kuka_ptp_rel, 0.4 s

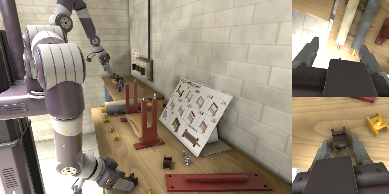R joints 75 67 25 108 -71 -51 -26, 282 -381 27, 71 18 -68, 25 -97 -1, 52. L joints 31 17 -8 148 -32 0 7, 344 361 287, 33 20 -92, 15 -98 -16, 94. Torso joints 802. Base. Camera 184 -898 499, 31 90 -30, 95 -32 -1

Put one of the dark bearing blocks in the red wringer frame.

R: PTP_REL {A1 -0.50, A2 0.62, A3 0.03, A4 -0.65, A5 0.42, A6 -0.17, A7 0.06}
